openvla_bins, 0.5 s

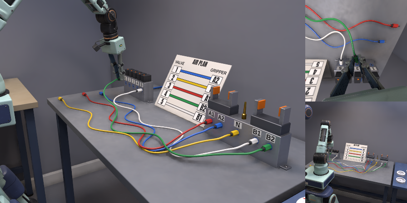R -154 -121 1341, 15 86 50, -80 -19 57, 15. Base. Camera 422, 0 -95 -31

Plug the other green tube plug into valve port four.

153 161 136 127 189 148 0 128 128 128
